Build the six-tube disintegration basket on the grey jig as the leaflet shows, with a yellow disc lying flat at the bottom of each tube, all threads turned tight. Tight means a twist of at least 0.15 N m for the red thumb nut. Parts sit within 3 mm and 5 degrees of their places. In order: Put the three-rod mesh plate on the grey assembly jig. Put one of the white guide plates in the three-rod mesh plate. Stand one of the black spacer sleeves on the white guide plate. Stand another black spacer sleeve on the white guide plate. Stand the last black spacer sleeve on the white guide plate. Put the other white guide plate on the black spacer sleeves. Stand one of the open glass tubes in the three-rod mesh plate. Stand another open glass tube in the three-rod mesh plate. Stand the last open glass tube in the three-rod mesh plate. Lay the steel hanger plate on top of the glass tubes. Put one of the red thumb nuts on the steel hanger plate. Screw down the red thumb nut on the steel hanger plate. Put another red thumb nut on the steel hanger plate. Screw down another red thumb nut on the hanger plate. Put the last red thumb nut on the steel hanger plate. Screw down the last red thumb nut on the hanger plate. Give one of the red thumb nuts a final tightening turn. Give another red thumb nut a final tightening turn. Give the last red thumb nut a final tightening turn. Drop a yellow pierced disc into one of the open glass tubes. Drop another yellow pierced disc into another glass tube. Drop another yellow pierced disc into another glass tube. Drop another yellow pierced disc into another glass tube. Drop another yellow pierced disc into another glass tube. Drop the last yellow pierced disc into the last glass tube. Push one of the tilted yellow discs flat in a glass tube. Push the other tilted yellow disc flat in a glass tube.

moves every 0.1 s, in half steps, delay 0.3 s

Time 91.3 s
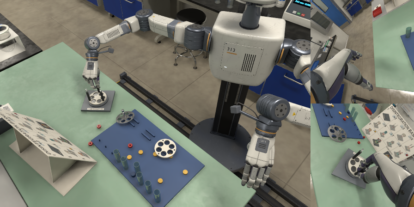C548 R408734497500600497487497401001t515538624i524552625m506556625r490541558l479538554e476681566 L564697350500600500537500593096t515512623i521394624m504394625r487393622l472396602e649683380

Rt500496500i500504500m500504500l501500500
Rt500490499i501513500m500511499r500500502l500500501
Rt500490500i501515500m500511500l500500503
Rt500495500i499510500m500506500r500501504
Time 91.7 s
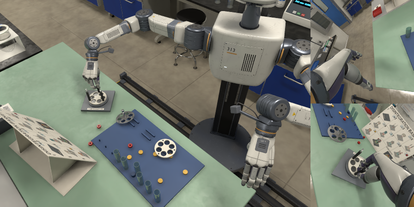C548 R408734497499600497487497401005t515535624i525554626m506557626r490541558l479538554e476681566 L564697350500600500537500593096t515512623i521394624m504394625r487393622l472396602e649683380

Ri498503500r500500504
Rr500500503l500500502
hold
Rr500500502
